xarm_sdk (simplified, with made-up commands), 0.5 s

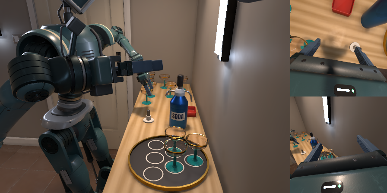R 418 -396 480, 68 73 -7, 71 -64 28, 110. L 311 352 151, 39 3 -92, 7 -100 -1, 110. Base. Camera 517 -821 588, -19 91 -37, 98 20 -1
right.set_servo_cartesian([417.8, -395.9, 480.4, 104.0, -73.4, 123.4])
right.set_gripper_position(850)
left.set_servo_cartesian([310.7, 351.6, 151.3, -179.5, -23.0, 3.8])
left.set_gripper_position(850)
base.move(0.0, 0.0, 0.0)

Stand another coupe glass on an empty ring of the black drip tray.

right.set_servo_cartesian([417.7, -396.0, 480.5, 104.1, -73.4, 123.3])
left.set_servo_cartesian([254.9, 463.6, 161.9, -179.5, -22.5, 17.7])
base.move(-0.2, 0.0, 0.0)
